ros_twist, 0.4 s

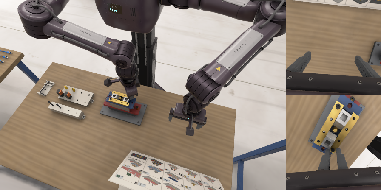R 353 89 150, 0 -1 -100, -80 -60 1, 15. L 423 361 172, 0 0 -100, 1 -100 0, 110. Base. Camera 709 287 857, -46 -18 -87, -31 95 -3

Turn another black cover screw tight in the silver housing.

right_twist: {linear: {x: -0.006, y: -0.009, z: 0.000}, angular: {x: -0.01, y: 0.00, z: 1.72}}
right_gripper: {position: 0.015}
left_twist: {linear: {x: 0.000, y: 0.000, z: 0.000}, angular: {x: 0.00, y: 0.00, z: 0.00}}
left_gripper: {position: 0.110}
cmd_vel: {linear: {x: 0.000, y: 0.000}, angular: {z: 0.000}}
